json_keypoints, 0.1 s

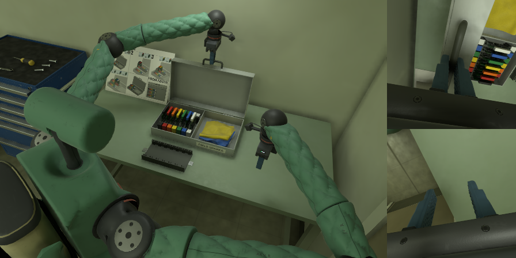R 637 -294 1032, 0 0 -100, 96 29 0, 50. L 903 215 1166, 0 0 -100, -91 -42 0, 10. Base. Camera -61 -563 1835, 54 50 -68, 70 -71 3
{"right": {"points": [637.0, -294.0, 1152.2, 603.2, -304.2, 1032.3, 670.1, -283.8, 1032.1]}, "left": {"points": [902.7, 214.7, 1286.4, 889.6, 208.4, 1166.4, 916.7, 221.0, 1166.5]}, "base": [0.0, 0.0, 0.000]}

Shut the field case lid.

{"right": {"points": [636.6, -294.2, 1152.4, 602.9, -304.5, 1032.5, 669.7, -284.0, 1032.3]}, "left": {"points": [896.7, 211.2, 1288.0, 885.0, 205.5, 1167.9, 910.4, 217.4, 1168.2]}, "base": [0.0, 0.1, 0.000]}
